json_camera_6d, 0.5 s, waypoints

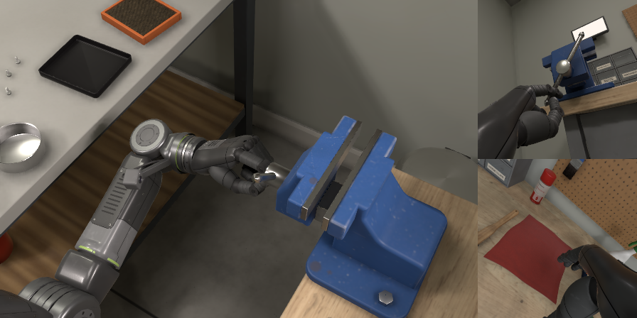R -144 419 186, 0 60 80, 85 42 -32, 96, tips 15 -12 123, 21 106 124, 4 106 125, -13 107 122, -28 104 102. L 48 58 804, 72 69 -9, -47 58 66, 0, tips 33 -78 95, 37 -105 122, 5 -40 64, -10 -37 59, -22 -37 55. Camera 1518, 0 -60 -80
{"right": {"position": [-0.144, 0.419, 0.186], "rotation": [0.523, -0.680, 0.513, 0.852, 0.416, -0.317], "gripper": 0.096, "thumb": [0.015, -0.012, 0.123], "index": [0.021, 0.106, 0.124], "middle": [0.004, 0.106, 0.125], "ring": [-0.013, 0.107, 0.122], "little": [-0.028, 0.104, 0.102]}, "left": {"position": [0.048, 0.058, 0.804], "rotation": [-0.508, 0.437, -0.743, -0.470, 0.583, 0.663], "gripper": 0.000, "thumb": [0.033, -0.078, 0.095], "index": [0.037, -0.105, 0.122], "middle": [0.005, -0.040, 0.064], "ring": [-0.010, -0.037, 0.059], "little": [-0.022, -0.037, 0.055]}}

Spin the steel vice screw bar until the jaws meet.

{"right": {"position": [-0.143, 0.418, 0.186], "rotation": [0.523, -0.681, 0.513, 0.852, 0.416, -0.317], "gripper": 0.096, "thumb": [0.015, -0.012, 0.123], "index": [0.021, 0.106, 0.124], "middle": [0.004, 0.106, 0.125], "ring": [-0.013, 0.107, 0.122], "little": [-0.028, 0.104, 0.102]}, "left": {"position": [0.046, 0.001, 0.721], "rotation": [-0.493, 0.432, -0.756, -0.481, 0.588, 0.650], "gripper": 0.000, "thumb": [0.033, -0.079, 0.094], "index": [0.024, -0.105, 0.122], "middle": [0.005, -0.040, 0.064], "ring": [-0.010, -0.038, 0.058], "little": [-0.022, -0.037, 0.055]}}
